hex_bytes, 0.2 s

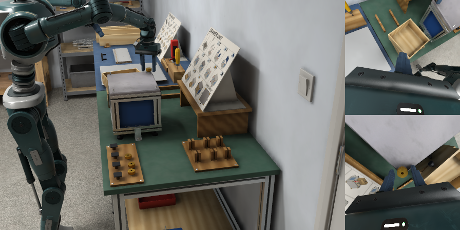R -121 587 1863, 0 100 0, -95 0 32, 44. L -387 495 2185, 56 76 -32, -49 -1 -87, 0. Base. Camera 1641, -1 41 91, 100 2 0

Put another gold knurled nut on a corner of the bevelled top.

8067F87EE8008008009A6800800800800800800FEA800800800
